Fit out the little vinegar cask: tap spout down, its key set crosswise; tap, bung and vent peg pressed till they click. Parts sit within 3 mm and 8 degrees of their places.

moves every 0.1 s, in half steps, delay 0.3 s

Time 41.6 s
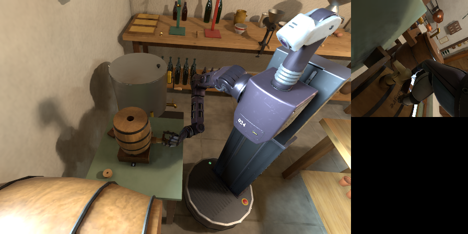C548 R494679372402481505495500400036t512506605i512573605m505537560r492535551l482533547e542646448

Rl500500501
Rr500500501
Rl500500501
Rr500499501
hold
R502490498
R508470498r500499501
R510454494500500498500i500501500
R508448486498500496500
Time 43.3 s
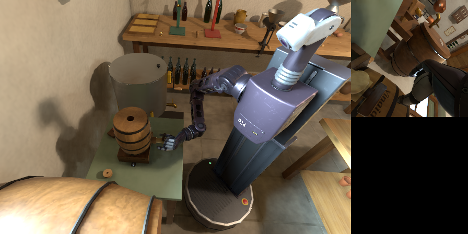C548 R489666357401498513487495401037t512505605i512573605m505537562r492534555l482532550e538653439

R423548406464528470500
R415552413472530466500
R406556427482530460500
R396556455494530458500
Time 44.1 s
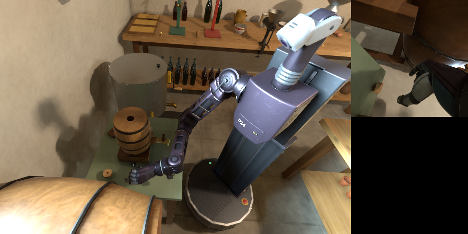C548 R455684324422547542445480419037t512505605i512573605m505537562r492534555l482532550e521665387

R432536528508512484500
R462522518
R486510508502502496500
hold
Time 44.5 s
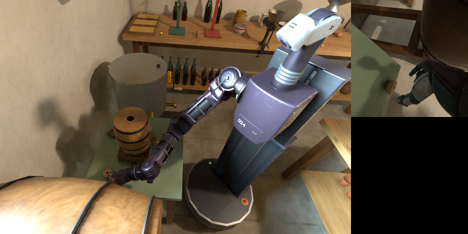C548 R436693328436556553434496425037t512505605i512573605m505537562r492534555l482532550e514659379

R502498502
hold
hold
hold
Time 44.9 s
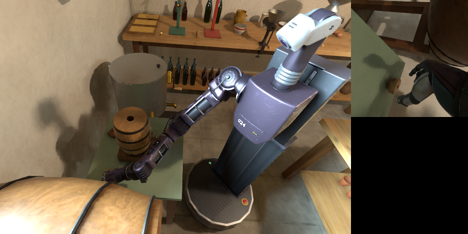C548 R432696330440558556432500427037t512505605i512573605m505537562r492534555l482532550e512657376

hold
hold
hold
R504498500
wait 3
R492512508
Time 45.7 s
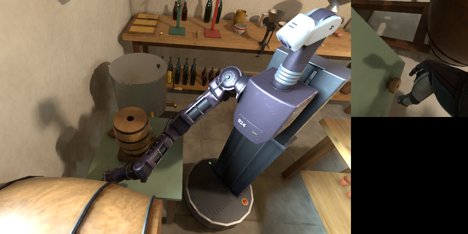C548 R432696331440558556432500427037t512505605i512573605m505537562r492534555l482532550e512657377

R484526516
R482530518
R488526514t500504500i500495500
R490522512
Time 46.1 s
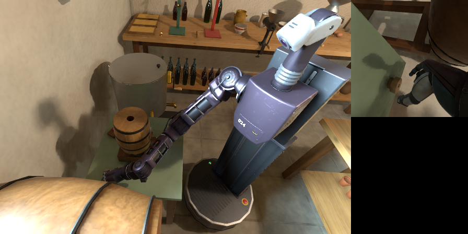C548 R431697332440557556432500427037t512505605i512573605m505537562r492534555l482532550e512657377

R492518510i500495500
R494510506t500503500i500495500
Rt500504500i500495500
Ri500495500
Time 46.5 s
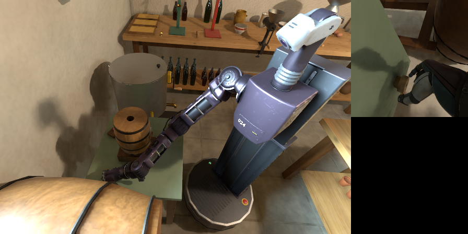C548 R428703335440557556432500427032t512509605i512569605m505537562r492534555l482532550e512656376

Rt500504500i500495500
Rt500499500i500498500
Rt501504500i501496500
Rt501509499i502492499m500500497r500500498l501501498
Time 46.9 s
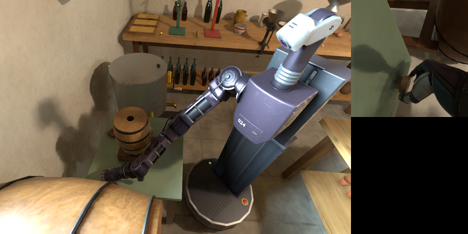C548 R427704335440558556432500427026t512512605i512564605m505537562r492534555l482532550e511656375

R504488500t501510499
R506470498500500502500t501511498i501490498r500500497
R520456492494498508500m500500497l500500498
R542452480486496518500r500500498
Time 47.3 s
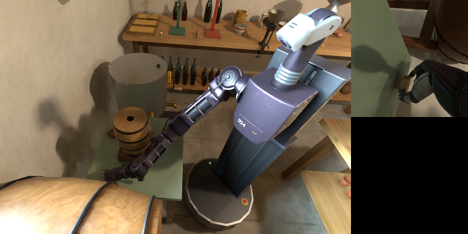C548 R427704335440558556432500427024t513513605i513563605m505537561r492534554l482533549e511656375

R568448470476494532500m500500497r500500498l500500498
R590438465468490542500m500500497r500500498l500500498
R602430467466486548500
R606422473466480552500m500500498r500500498l500501498
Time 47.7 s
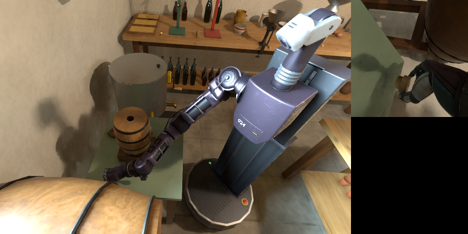C548 R432696332435556551433490426024t513513604i513563605m505537557r492534552l482533547e513658380

R600418485470472554500
R596412497474464552500
R586404513480458548500m500501499r500501499l500501499
R576394528488452544500
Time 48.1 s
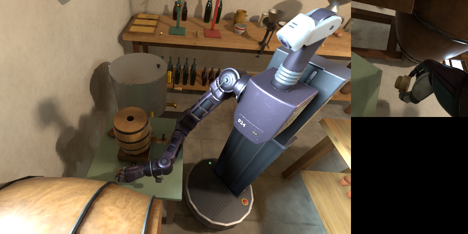C548 R453679326412539528455450426024t513513604i513563605m506537554r492533549l482534544e526667394

R560386544498448538500
R546380558508444532500r500501499l500500499e449396646
R530380568520444522500e439350652
R514388576530444514500
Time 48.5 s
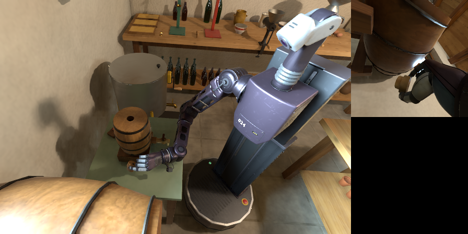C548 R466661328401516501489436424024t513513604i513563605m505538553r492534548l482535543e527665409

R499404580540448506500
R487424582546452498500r499501499
R475446584552458492500
R463466586556464486500
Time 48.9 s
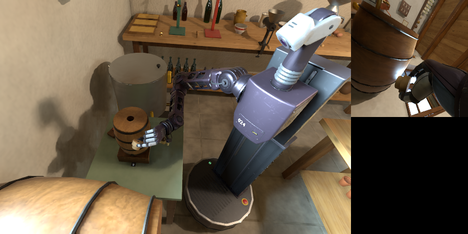C548 R471639341406506466527448419024t513513604i513563605m505538553r492535548l482535543e516638437

R455484588558470484500
R449498588558474480500e504324432
R451506582554478480500e491358410
R462510564546482482500
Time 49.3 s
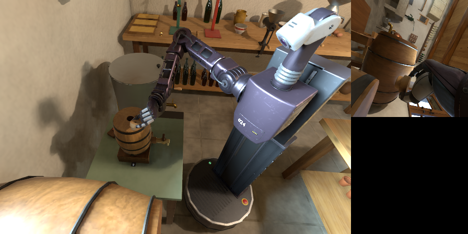C548 R465630359421529446549477416024t513513604i513563605m505538553r491536547l481535542e515579447

R472516546534488488500
R482526528522492494500
R492526514
R498514504504500498500
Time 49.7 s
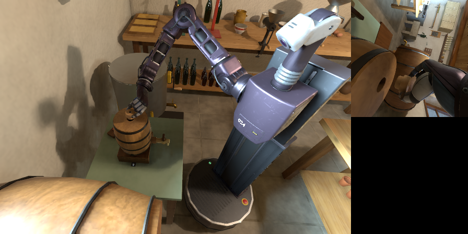C548 R458633373433554449559497419024t513513604i513563605m505538553r491536547l481535542e512558431

hold
hold
hold
hold
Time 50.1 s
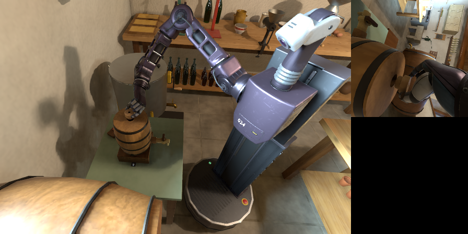C548 R457636375435557451560500420024t513513604i513563605m505538553r491536547l481535542e510559430

R500506500
R500512498
R500514498
R500510498
R502508498
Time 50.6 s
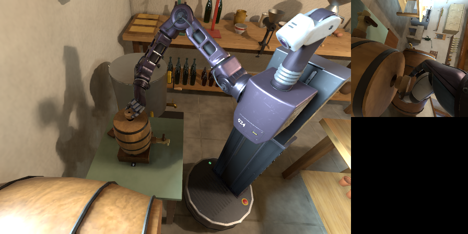C548 R457637375434558451560500420024t513513604i513563605m505538553r491536547l481535542e510560430

R502508498
hold
R502502498
hold
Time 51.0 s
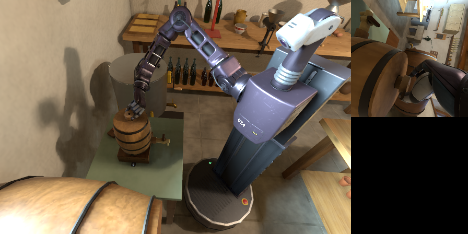C548 R456639375434558451560500420024t513513604i513563605m505538553r491536547l481535542e509561430

hold
hold
R502508500
R502514500
R502514498
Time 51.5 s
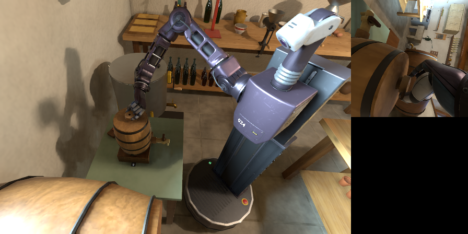C548 R456640375434557451560500420024t513513604i513563605m505538553r491536547l481535542e509562431

hold
R502500498
hold
hold
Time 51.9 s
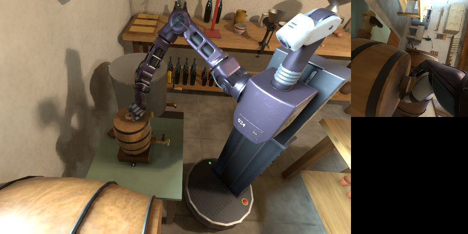C548 R456642375434557451560500420024t513513604i513562605m505538553r491536547l481535542e508564431

hold
hold
R500500498
R500500496
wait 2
Rt500507500i501493499
Rt500502500i500498500
R500500498t500499500i500501500
Rt500497500i500503500
Rt500495500i500505500
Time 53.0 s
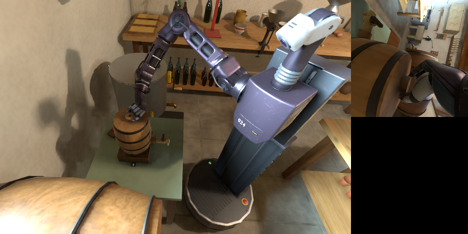C548 R456642375434557451560500420024t513513604i513562605m505538553r491536547l481535542e508564431

Rt500492500i500510500m500499504r500499504l500499503
Rt500495500m500499506r500499503
Rm500499506r500498506l501498505
Rm500500505r500500503l501499502
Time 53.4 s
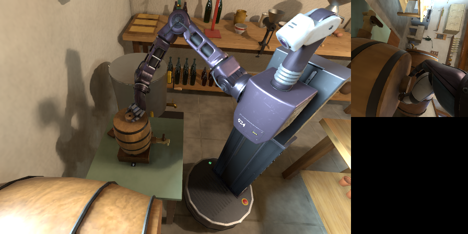C548 R456642374434558451560500420029t513510604i513565605m505538553r491536547l481535542e508564431

Rr500500503
Rm500500502r500500502l500500501
hold
Rr500500502
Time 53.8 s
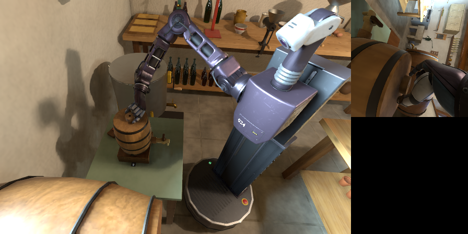C548 R456642375434558451560500420038t513505604i513574605m505536560r491534552l482533547e508564431

Rl500500501
Rr500500501l500500501
Rl501500501
Rl501500501
hold
R502492500l500500501
R500478502e504480488
R494472510
R484480520
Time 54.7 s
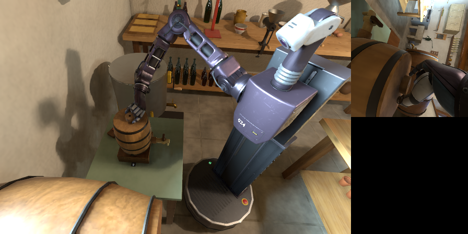C548 R456642375434558451560500420038t513504604i513574605m505536562r491534555l482533549e508564431

R478494530
R478500532
R484502524
R492504512
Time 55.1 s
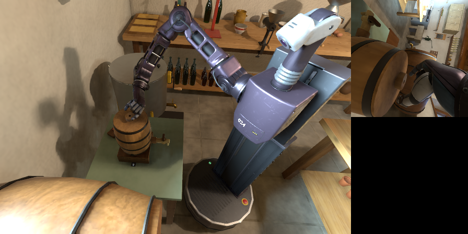C548 R455638377434557451560500420038t513504604i513574605m505536562r491534555l482533550e509561429

R498508502
R500510498
R500510498
R498514500i501500500
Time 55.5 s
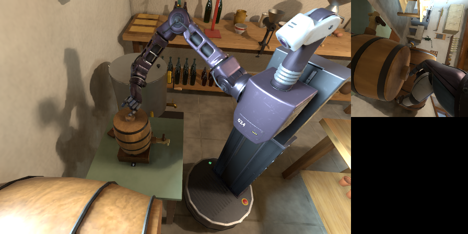C548 R451639382435558451560500420038t513504604i513574605m505536562r491534555l482533550e508562430

R498520498502500500500
R498526498i503499501
R498528498i504499501
hold
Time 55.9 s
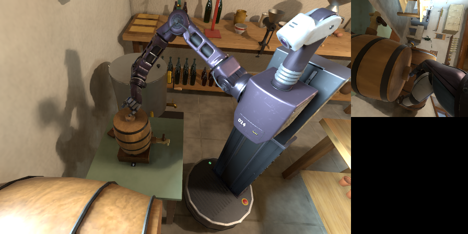C548 R451640382435557450560499420038t513504604i510574605m505536562r491534555l482533550e507564430

Ri505499501
hold
Ri506498501
Ri507498501
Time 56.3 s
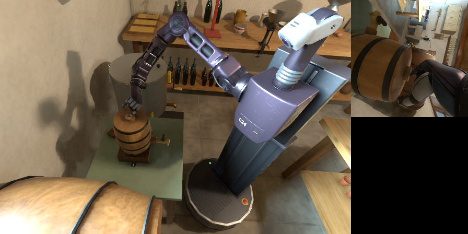C548 R451641382435556449560497420038t513504604i510574605m505536562r491534555l482533550e507566431

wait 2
R498512498i508498501
R498500498
R500490496i509498502
R502482496e506474486
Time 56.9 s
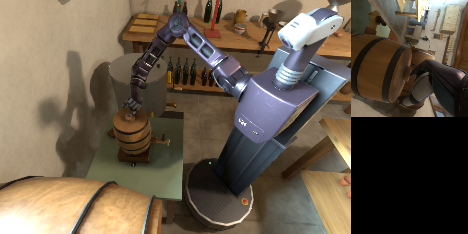C548 R451641382435556449560496420038t513504604i510574605m505536562r491534555l482533550e507566431

R504486498
hold
Ri498501499
Ri495501499
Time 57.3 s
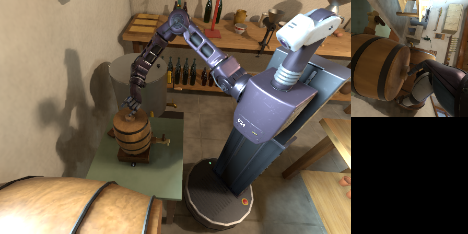C548 R451638382435558451560499420037t513504604i518573606m505536562r491534555l482533550e508563430

hold
Ri496501499
hold
hold
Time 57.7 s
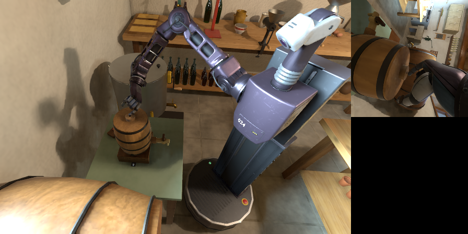C548 R451638382435558451560500420037t513505604i515573606m505536562r491534555l482533550e508561429

hold
R502478500
R502456500t500506500i500493500
R502444502498502496500t500512500i500487500
R500452504494508492500
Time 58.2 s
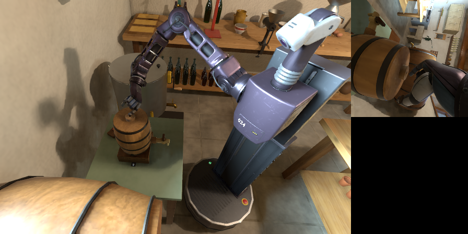C548 R451638382435558451560500420038t513505604i513574605m505536562r491534555l482533550e509561429

R496470512488516482500t500505500i500495500
R490486518480524472500t500502500i500498500e500502502
R484496526476532462500t500502500
R480500528472536458500i500497500
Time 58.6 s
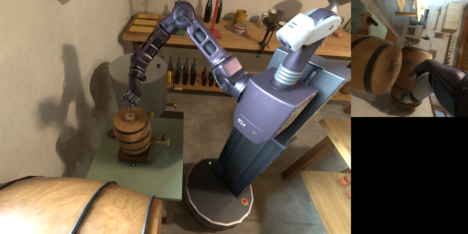C548 R451629382435559452558497419023t513514605i513563605m505536562r491534555l482533550e512556428

R478504532472538458500t500507499i501492499m500500498r500500498l500500498
R474508532470540458500t500503500i500498500m500500501r500499500l501500500
R470514534470540458500t499500500i500502500r500500501l500500501
R468520534470540460500t500498501r500500501l500500501
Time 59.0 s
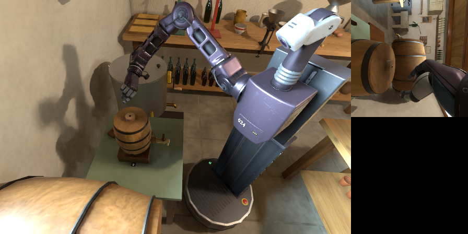C548 R448628388442567455534469411018t513517605i513560605m505536562r491534555l482533550e511558430

R468526536470542462500t500498500e486538514
R468532536470542462500
R470538536468542462500
R472542536468542462500
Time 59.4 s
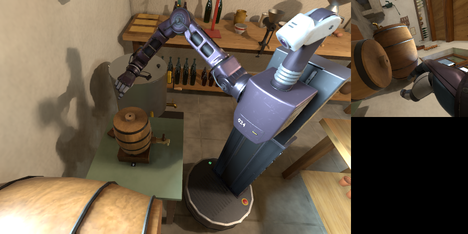C548 R443630394449573455502449414016t512519605i513560605m506536563r491534556l482533550e510563433

R478546538468544464500
R482550536466544466500
R484554534466544466500e500550524
R486558532466544466500e500550520
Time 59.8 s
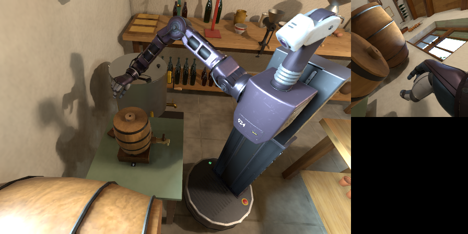C548 R437638401456576453465437431018t513518604i513560605m506536563r491534556l482533550e508571436

R490560528466544466500
R494564524464544468500
R496566518464542468500
R496570514464542468500
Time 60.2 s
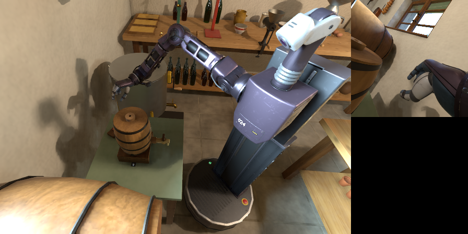C548 R433648408459575448433437461018t513518604i513560605m506536563r491534556l482533550e508580441

R496576506464542468500
R494580500464542468500
R488586492462542468500
R484590484462540468500
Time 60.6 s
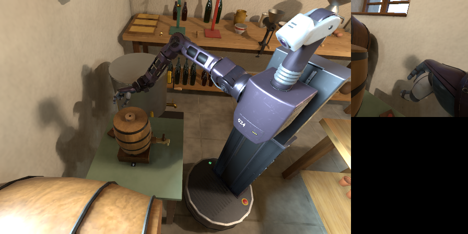C548 R432661412460570441414449499018t513518604i513560605m506536563r491534556l482533550e510593446

R482592474464538468500
R482588468466532470500
R484572468474526476500
R486552476482518484500
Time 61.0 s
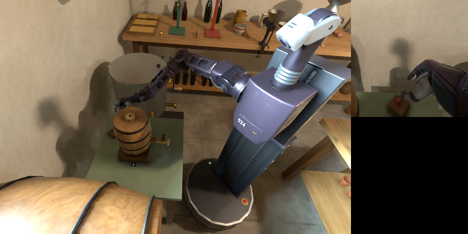C548 R429678412457563435410474534018t513518604i513560605m506536563r491534556l482533550e518616450

R492524488492510492500
R498510496
R502500500500502500500
hold
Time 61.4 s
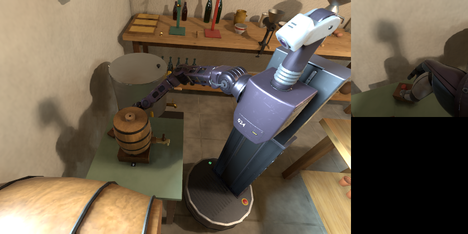C548 R426692406456558431415497553018t513518604i513560605m506536563r491534556l482533550e517631443

hold
hold
hold
hold
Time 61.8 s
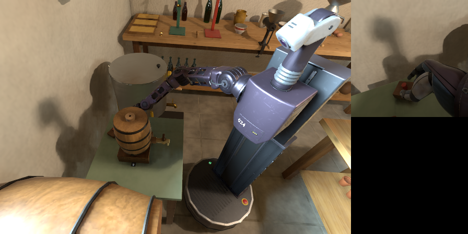C548 R425694405455557431416500555018t513518604i513560605m506536563r491534556l482533550e516632442

R500496500
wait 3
R486512496
R470524496
R468530492498500500500
R476528490
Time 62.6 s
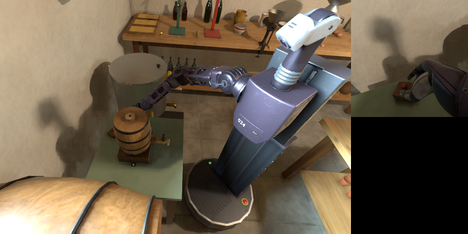C548 R425694406455557431416499555018t513518604i513560605m506536563r491534556l482533550e516633441

R486524488
R492522486
R496514490
hold
